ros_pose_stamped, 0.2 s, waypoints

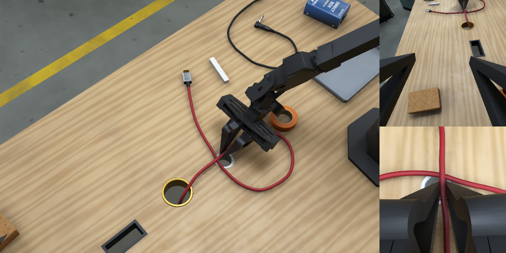R 270 -149 820, -1 58 -82, 99 11 7, 6. L 332 325 988, 14 -87 -48, -98 -3 -22, 66. Camera -108 248 1798, 42 -32 -85, -59 -80 2
right_pose: {position: {x: 0.2703, y: -0.1490, z: 0.8202}, orientation: {x: -0.627, y: -0.718, z: -0.226, w: 0.201}}
right_gripper: {position: 0.0056}
left_pose: {position: {x: 0.3316, y: 0.3252, z: 0.9882}, orientation: {x: 0.580, y: -0.636, z: 0.426, w: 0.280}}
left_gripper: {position: 0.0660}

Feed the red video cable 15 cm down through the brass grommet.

right_pose: {position: {x: 0.2707, y: -0.1497, z: 0.8195}, orientation: {x: -0.627, y: -0.718, z: -0.223, w: 0.202}}
right_gripper: {position: 0.0000}
left_pose: {position: {x: 0.3315, y: 0.3250, z: 0.9882}, orientation: {x: 0.580, y: -0.635, z: 0.426, w: 0.281}}
